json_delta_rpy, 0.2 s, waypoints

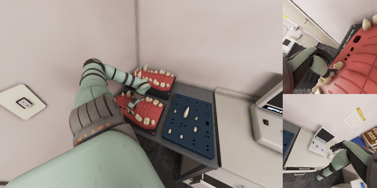R 429 -171 625, 0 0 -100, 100 0 0, 81, tips 13 -10 103, 18 89 104, 3 90 105. L 201 463 45, 0 0 -100, 97 24 0, 27, tips 12 -19 104, 20 -59 105, 5 -59 105. Base. Head 58 44. Camera 36 72 608, 38 62 -69, 85 -52 0

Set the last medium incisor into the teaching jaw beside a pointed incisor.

{"right": {"position": {"x": -0.3, "y": -0.1, "z": -0.2}, "rotation": {"roll": 0.0, "pitch": -0.1, "yaw": 0.0}}, "left": {"position": {"x": 10.8, "y": -19.4, "z": 19.8}, "rotation": {"roll": -0.1, "pitch": 0.0, "yaw": -5.8}, "grip": 0.34, "thumb": {"thumb_x": 0.7, "thumb_y": 0.0, "thumb_z": 0.0}, "index": {"index_x": 0.0, "index_y": -0.9, "index_z": 0.0}, "middle": {"middle_x": 0.0, "middle_y": -0.1, "middle_z": 0.0}}, "base": {"forward": 0.1, "left": 0.0, "turn_left": 0.0}}
